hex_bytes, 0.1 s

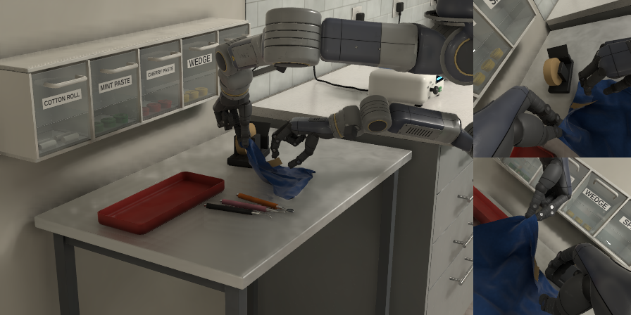R 111 541 1640, -51 85 14, -82 -53 22, 29, tips 15 25 124, 23 69 125, 6 68 125, -10 40 66, -21 39 59. L 14 476 1568, 13 99 -4, 21 -7 -97, 0, tips 16 -41 126, 25 -50 126, 9 -50 127, -10 -43 56, -22 -42 51. Base. Camera 1443, 0 31 95, 100 1 0

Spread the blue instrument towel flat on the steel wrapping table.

800800800800800800B4180080080080080080080080080080080080080080080081B7DE7C282D7DD803FFF800800800800800800800800800800800800800800800800800800
